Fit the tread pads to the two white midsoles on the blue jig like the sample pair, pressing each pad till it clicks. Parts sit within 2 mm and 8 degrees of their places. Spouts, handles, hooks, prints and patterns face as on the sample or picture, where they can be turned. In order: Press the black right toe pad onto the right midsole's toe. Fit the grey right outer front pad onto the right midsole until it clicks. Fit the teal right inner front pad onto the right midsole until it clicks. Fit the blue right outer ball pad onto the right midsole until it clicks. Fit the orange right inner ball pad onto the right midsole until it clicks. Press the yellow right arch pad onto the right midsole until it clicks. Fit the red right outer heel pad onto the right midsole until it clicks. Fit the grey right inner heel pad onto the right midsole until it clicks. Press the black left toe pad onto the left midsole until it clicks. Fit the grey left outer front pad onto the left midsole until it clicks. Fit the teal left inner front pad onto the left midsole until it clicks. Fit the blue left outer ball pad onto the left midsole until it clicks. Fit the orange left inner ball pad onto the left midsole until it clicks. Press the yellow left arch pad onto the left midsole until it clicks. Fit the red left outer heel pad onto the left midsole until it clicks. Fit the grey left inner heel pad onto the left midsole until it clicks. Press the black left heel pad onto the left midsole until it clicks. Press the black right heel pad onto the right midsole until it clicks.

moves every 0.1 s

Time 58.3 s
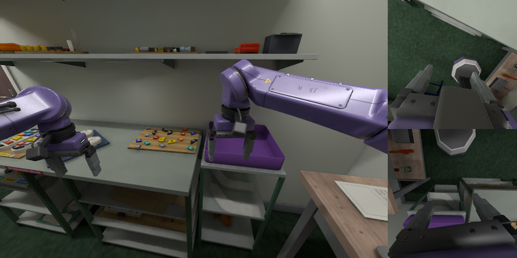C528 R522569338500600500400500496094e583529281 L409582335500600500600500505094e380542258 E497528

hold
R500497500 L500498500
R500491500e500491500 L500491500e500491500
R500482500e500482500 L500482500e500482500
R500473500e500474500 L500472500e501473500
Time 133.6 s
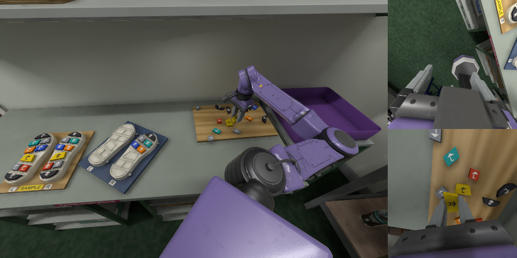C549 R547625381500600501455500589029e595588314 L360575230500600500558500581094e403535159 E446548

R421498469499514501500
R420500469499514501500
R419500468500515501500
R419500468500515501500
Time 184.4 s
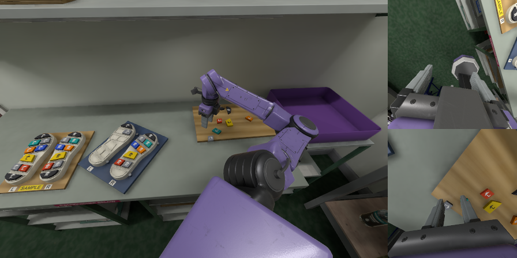C549 R515626373499600500556500583039e583592332 L360575230500600500558500581094e402536159 E446548

R548519504500504498500
R533522502500503498500
R519519502
R509516501
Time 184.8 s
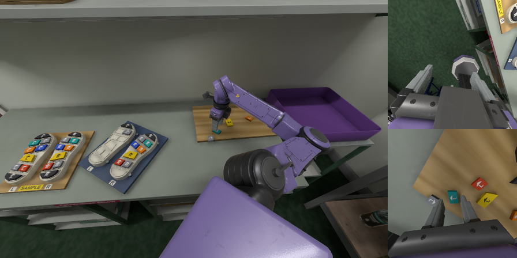C549 R526633374500600500559500581039e589596322 L360575230500600500558500581094e403536159 E446548

R503510501
R501506500500500500500
hold
hold
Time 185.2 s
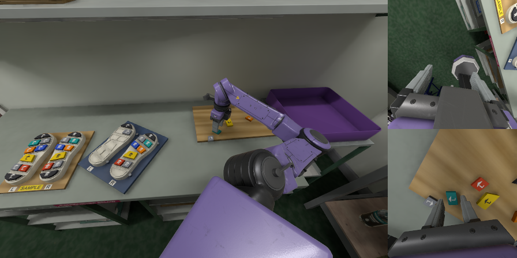C549 R526635374500600500559500581039e589597321 L360575230500600500558500581094e403536159 E446548

hold
R500504500
R500508500
R500513500
R500514500
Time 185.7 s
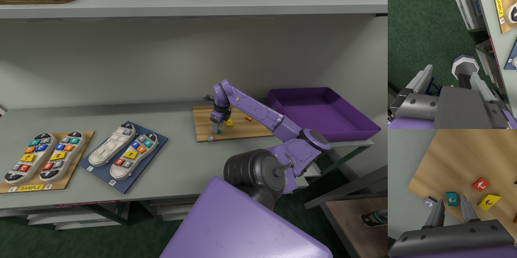C549 R526637374500600500559500581039e589598321 L360575230500600500558500581094e403536159 E446548

R501513500
R501509500500500500491
hold
hold
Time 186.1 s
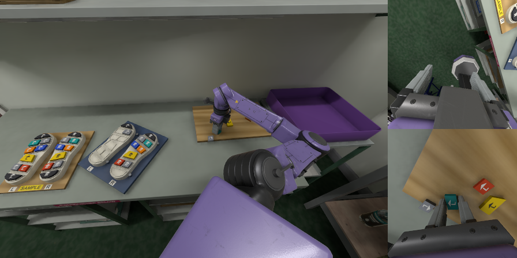C549 R526640374500600500559500581030e589599320 L360575230500600500558500581094e403536159 E446548

hold
R500500499500500500470
hold
hold
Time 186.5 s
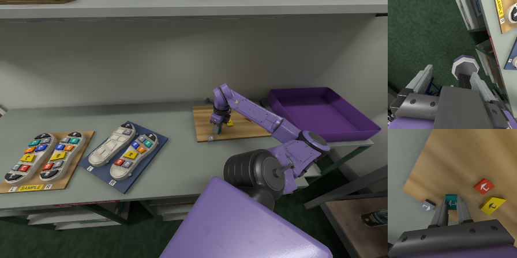C549 R526640374500600500559500581023e589599320 L360575230500600500558500581094e403536159 E446548

R500497500
R499491500
R497479500500501500500
R492468500500504500500
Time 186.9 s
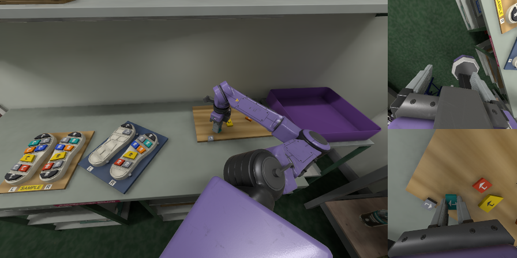C549 R526637374500600500559500581023e589598321 L360575230500600500558500581094e403536159 E446548

R481463499500512500500
R467464499500521500500
R453474498500531500500
R443485498500537500500
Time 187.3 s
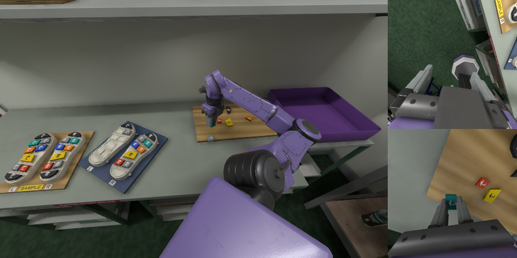C549 R515626374500600500577500564023e585594329 L360575230500600500558500581094e402536159 E446548

R437494497500541500500
R435498497500543500500
R434499497500543501500
R435499498501544501500
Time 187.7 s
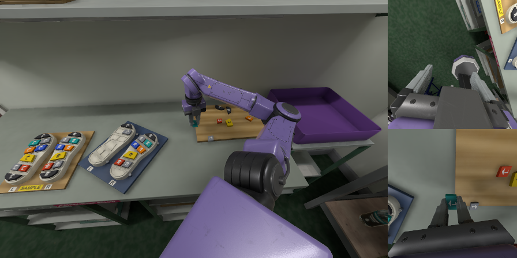C549 R494625373501600499597499523023e573588343 L360575230500600500558500581094e403536159 E446548

R435499498501544501500
R435499499501545501500e448425526
R435500498500545502500e442432519
R433501497500544502500e435450515
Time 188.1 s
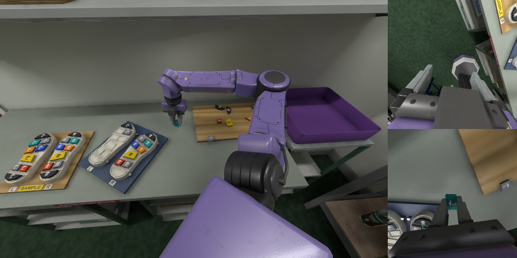C549 R474625372502600500596498473023e557564353 L360575230500600500558500581094e403536159 E446548

R432501496500543502500e434464511
R431501496500543502500e433474507
R431501496500543502500e433484504
R432501496500543502500
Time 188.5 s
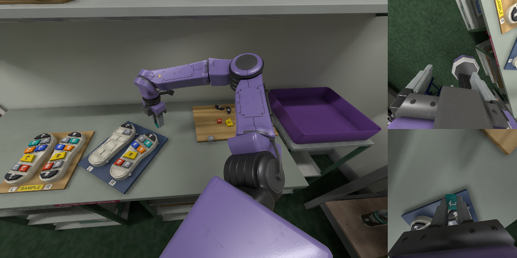C549 R452625371501600500573499431023e535553356 L360575230500600500558500581094e403536159 E446548

R432501496500544501500
R432501496500544501500
R432501496500544501500
R433501497500543502500
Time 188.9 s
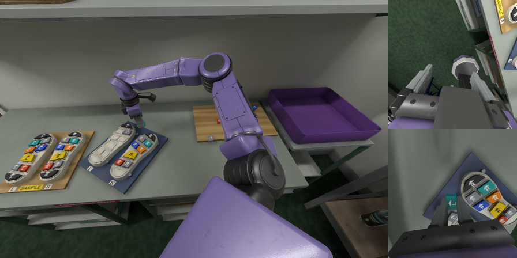C549 R431625370501600499532499405023e513552354 L360575230500600500558500581094e403536159 E446548

R435501497501542502500
R439501498501540501500
R447501498501535501500
R456502498500529501500
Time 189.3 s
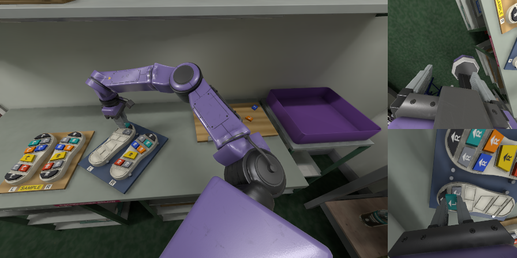C549 R412625370501600500489500401023e493556347 L360575230500600500558500581094e403536159 E446548

R468505499500521501500
R479508499500513501500
R489510500500507501500
R495510500
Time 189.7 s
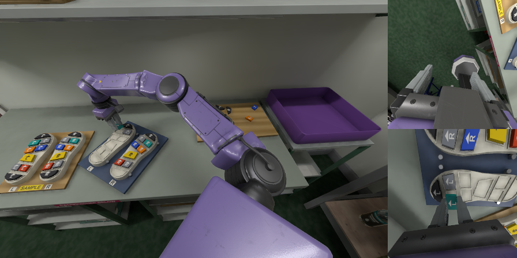C549 R405627369500600500474500404023e483561342 L360575230500600500558500581094e403536159 E446548

R499508501
R500506501
hold
R500502500
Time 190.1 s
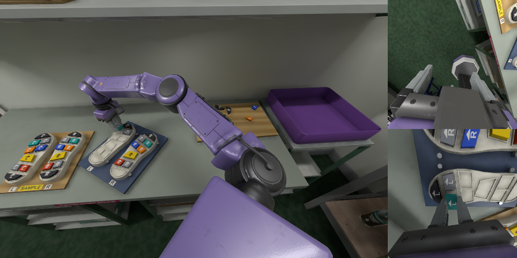C549 R405629369500600500473500404024e483562342 L360575230500600500558500581094e403536159 E446548

hold
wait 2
R501503500
R502506500
R502509500
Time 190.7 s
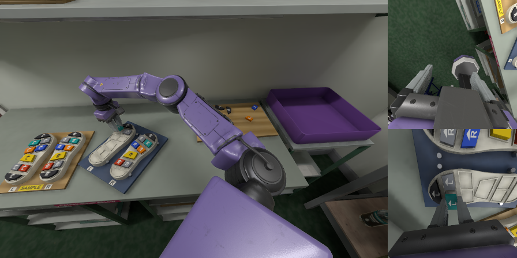C549 R405630369500600500473500404024e483563342 L360575230500600500558500581094e403536159 E446548

R501511500
R500511500
R499512500
R499513501
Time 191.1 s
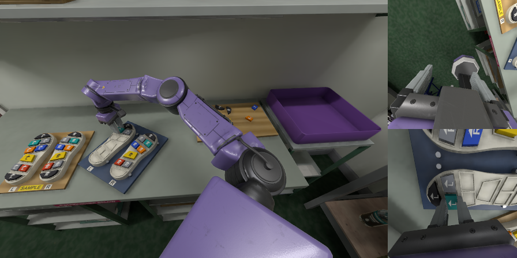C549 R405633369500600500473499404024e483564342 L360575230500600500558500581094e403536159 E446548

R500515501
R500519502
R500522502
hold
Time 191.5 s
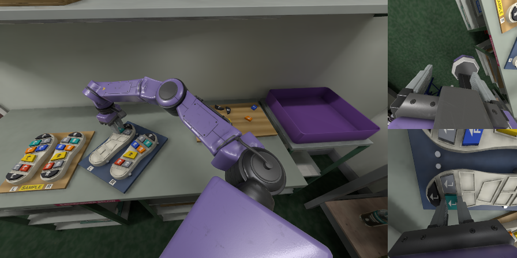C548 R404634371499600501473500404024e481566343 L360575231500600501558500581094e402536161 E446548

hold
R500521502
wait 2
R500512501
R501504501
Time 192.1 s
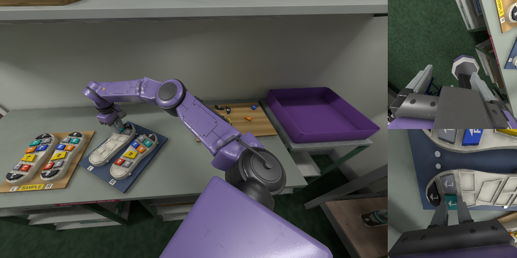C548 R404634371499600501473500404024e481566343 L360575231500600501558499581094e402536161 E446548

R501501500
R501500500499500499510
R501500500499500499506
hold
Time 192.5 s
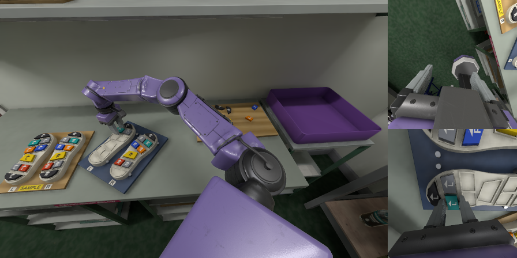C549 R405634369500600500473500404031e483564342 L360575230500600500558500581094e403535159 E446548

hold
R500499500
R500496500
R501491500
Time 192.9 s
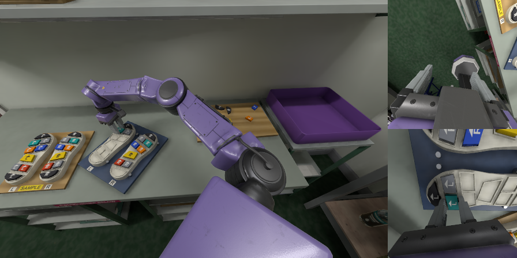C549 R405633369500600500473500404030e483565342 L360575230500600500558500581094e403535159 E446548

R504482501500499500500
R511476503500498500500
R527477508500495500500
R544483513500493500509
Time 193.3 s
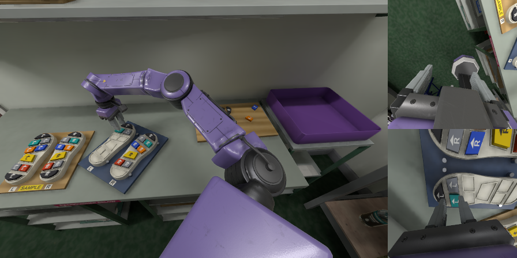C549 R410626371500600500476500403030e487560344 L360575230500600501558500581094e403536159 E446548

R563491518500490500500
R575496521500488500500
R582499522500487500500
R584500523500486500500
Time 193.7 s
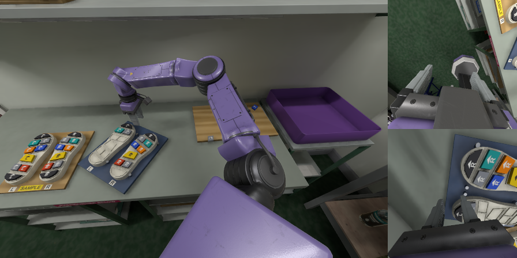C549 R433625378499600501489500401039e509554353 L360575230500600500558500581094e403536159 E446548

R585501523499486499500
R585501523499486499500
R585501523499486499500
R585501523500486499500
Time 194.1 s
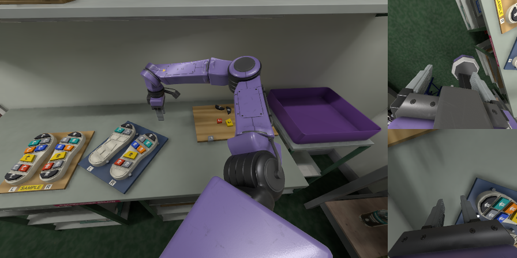C549 R460625385499600500504500400039e535555356 L360575230500600500558500581094e403536159 E446548

R586501523500485499500
R586501523500485499500
R585501523500485499500
R584502523500486499500
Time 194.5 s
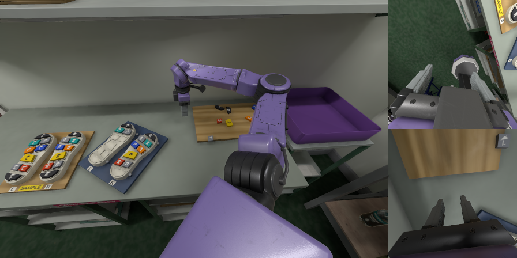C549 R487624393499600500521501402039e559567352 L360575230500600501558500581094e403536159 E446548

R583502523500486498500e544568476
R584503523499486498500e535558474
R586502523499486498500
R587501524500487498500
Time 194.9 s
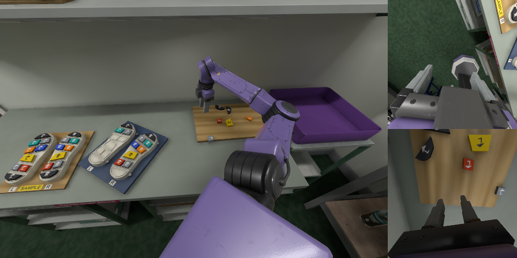C549 R514625400499600500536500407039e572587344 L360575230500600500558500581094e403536159 E446548

R588500524500487498500
R588500524500486498500
R588500524500486498500
R587500524500486499500
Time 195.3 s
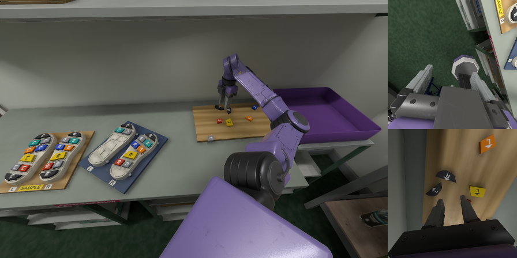C549 R541625408499600500550500414039e579591337 L360575230500600500558500581094e402536159 E446548

R587500524500486499500
R586500524500486499500
R584501523501486498500
R580502522501487498500
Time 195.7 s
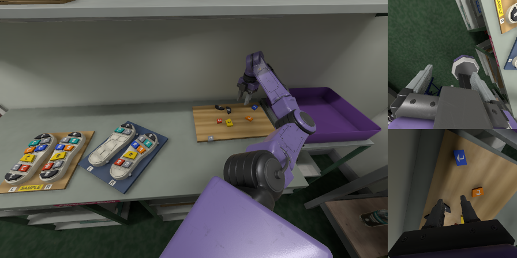C549 R568625416499600499563500422039e581589335 L360575230500600501558500581094e402536159 E446548

R570508519501489499500
R558514516500491499500
R542519512500493499500
R529521508500495499500
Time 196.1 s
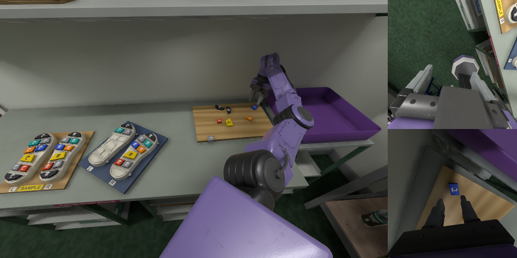C549 R586630421499600499570500429039e579586338 L360575230500600500558500581094e402536159 E446548

R516518504
R508515502501499499500
R503509501
R501506500
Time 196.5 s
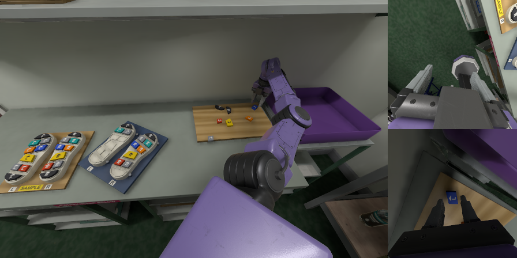C549 R589634422500600500572500430039e578587339 L360575230500600500558500581094e403536159 E446548

hold
hold
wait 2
R500503501
R500507501
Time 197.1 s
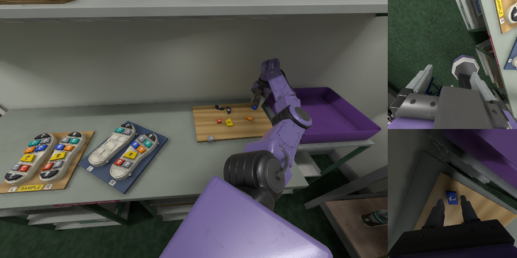C549 R589635422500600500572500430039e578587339 L360575230500600500558500581094e403536159 E446548

R500512501
R500515500
R501513500
R500509500500500500491
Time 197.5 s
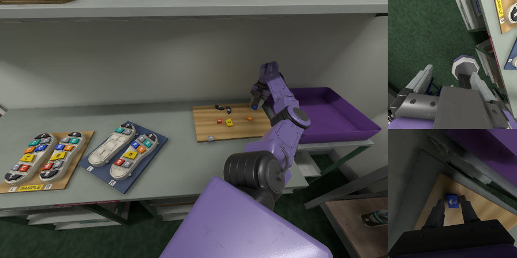C549 R589639422500600500572500430039e578588339 L360575230500600500558500581094e403536159 E446548

hold
hold
R500500500
R500500500500500500470
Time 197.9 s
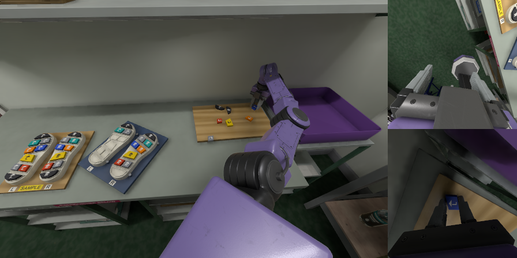C549 R589640422500600500572500430030e578588339 L360575230500600500558500581094e403536159 E446548

hold
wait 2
R500499500
R500496500
R499490500
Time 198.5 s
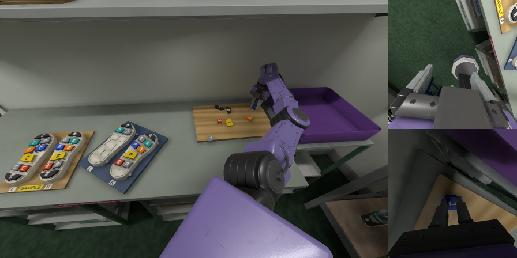C549 R589640422500600500572500430023e578588339 L360575230500600500558500581094e403536159 E446548

R496477498
R489466496500501500500
R472461489500505500500
R453465483500508500500
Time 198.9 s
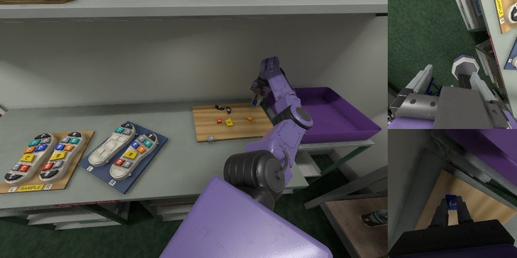C549 R586631421500600500571500429023e579587338 L360575230500600500558500581094e402536159 E446548

R435476476500511500500
R423487471499513501500
R416495469499515501500
R413499468499515501500
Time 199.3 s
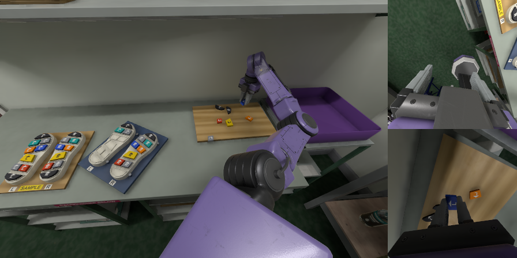C549 R563625413501600501561500420023e583590333 L360575230500600500558500581094e403536159 E446548

R413500467499515501500
R413500467499515501500
R413500467499515501500
R412500468500515501500
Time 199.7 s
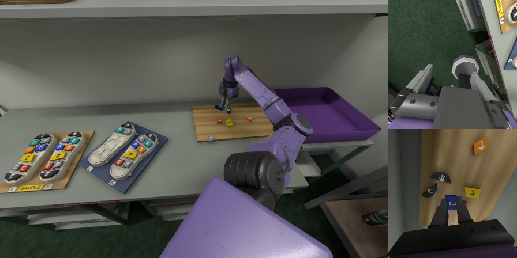C549 R539625404501600500548500412023e580593335 L360575230500600500558500581094e403536159 E446548

R412501468500515501500
R412500468500515501500
R413500468500515501500e474470528
R414499468500515501500e470450530
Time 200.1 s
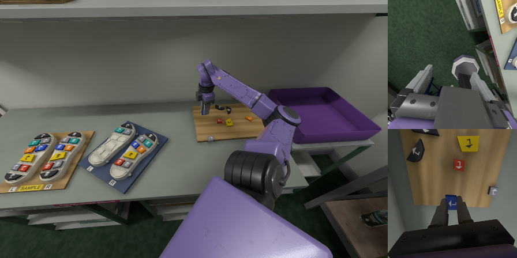C549 R508625392501600500531500405023e572589343 L360575230500600500558500581094e403536159 E446548

R414500468500516501500e462431531
R414500467499516502500e450424527
R413501467499516502500e440429522
R412500467499516502500e431442517
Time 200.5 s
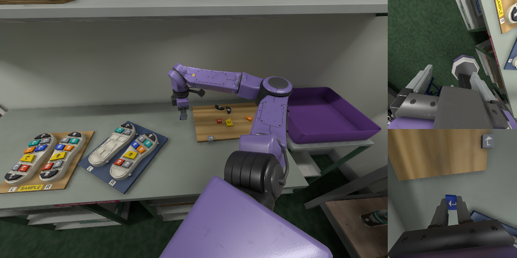C549 R480625383502600501515500401023e558566353 L360575230500600500558500581094e403536159 E446548

R411501467499516502500e424459513
R411501467500516502500e420471508
R411501467500515502500
R411501467500515502500
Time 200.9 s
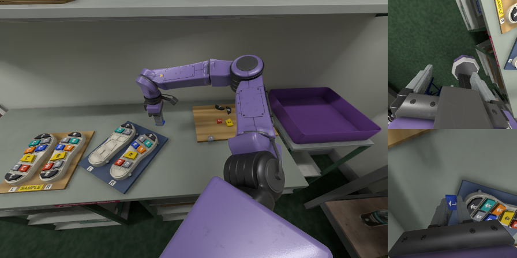C549 R453625372502600500497500400023e533554356 L360575230500600500558500581094e403536159 E446548

R413500467500515502500
R416500468500515502500
R424500472500513501500
R435501476500511501500
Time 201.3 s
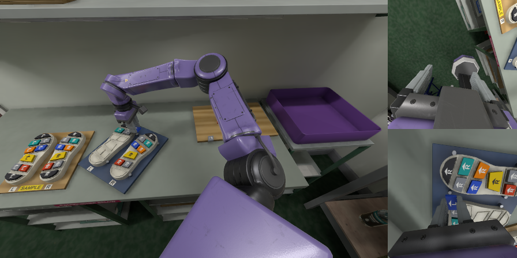C549 R426625362501600500481500402023e507553352 L360575230500600500558500581094e403536159 E446548

R451504482500508501500
R466506488500506502500
R481509494
R491509498500502501500
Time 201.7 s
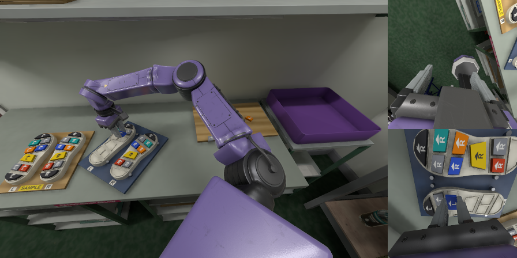C549 R413627357500600500474500403023e494555347 L360576230500600500558500581094e403536159 E446548

R497508500
R499506501
hold
R500503500
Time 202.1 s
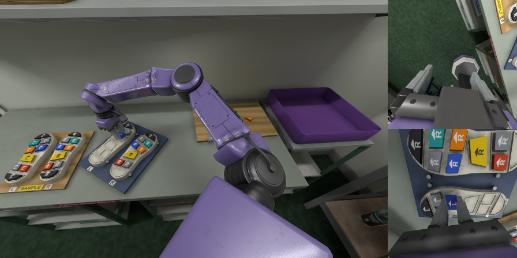C549 R412629357500600500473500404023e493556347 L360575230500600500558500581094e403536159 E446548

hold
hold
hold
hold
R501502500500501500500
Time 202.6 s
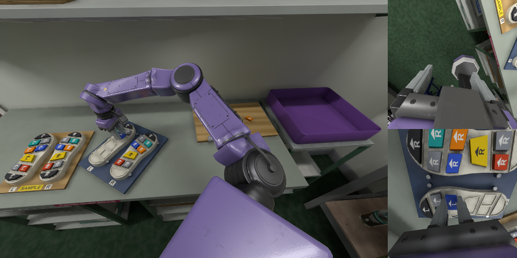C549 R412630357500600500473500404024e493557347 L360575230500600500558500581094e403536159 E446548

R501505500
R501509500
R501511500
R501511500
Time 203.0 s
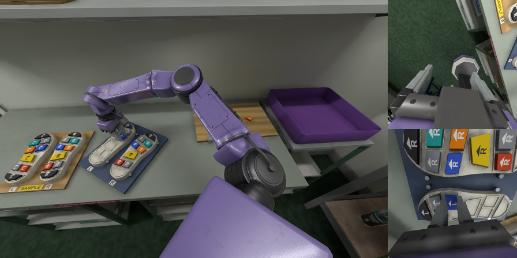C549 R412632357500600500472500404024e493558347 L360575230500600500558500581094e403536159 E446548

R500511500
R500512500
R500514501
R500517502
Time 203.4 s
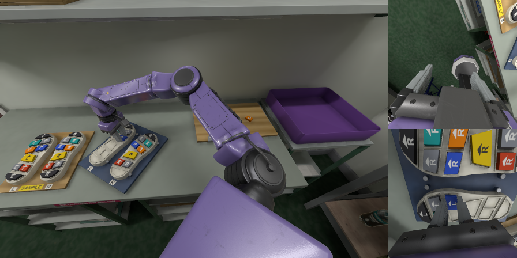C548 R411634358499600500472500404024e492559348 L360575230500600501558500581094e402536160 E446548

R500520502
hold
hold
hold
R501511502
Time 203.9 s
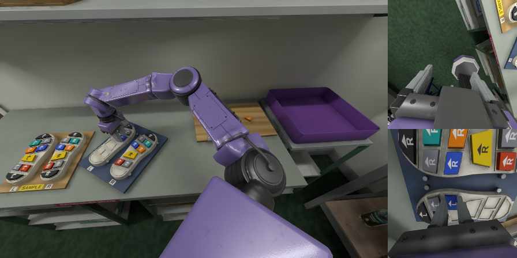C548 R411634358499600500472500404024e491560349 L360575231500600501558499581094e401536161 E446548

R501504501
R501501501
R501500501500500499510
R501500501500500499506
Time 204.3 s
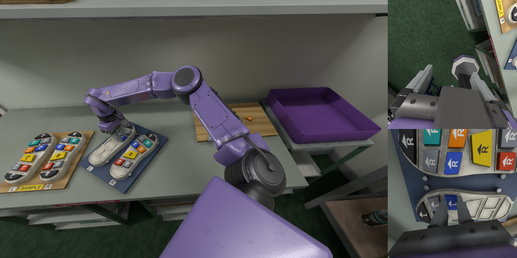C549 R412634357500600500472500404030e493559348 L360575230500600500558500581094e403536159 E446548

hold
R501499500500500500500
hold
R501495499
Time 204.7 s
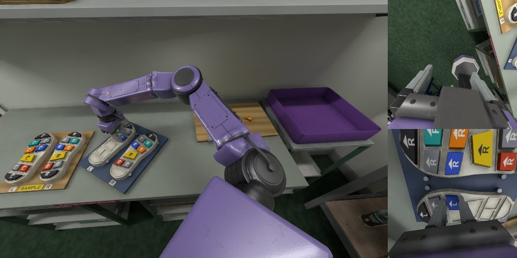C549 R412634357500600500472500404030e493559348 L360575230500600500558500581094e403536159 E446548

R501491500
R504482501
R511476503500501500500
R528477507500503500500
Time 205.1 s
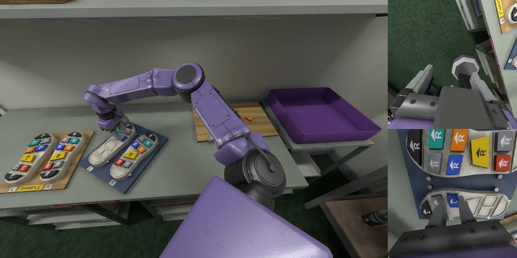C549 R413629357500600500472500404030e495556348 L360575230500600500558500581094e403536159 E446548

R547484511500504500509
R566492516500506500500
R577497519500507500500e577504522
R584499520499508499500e585516519
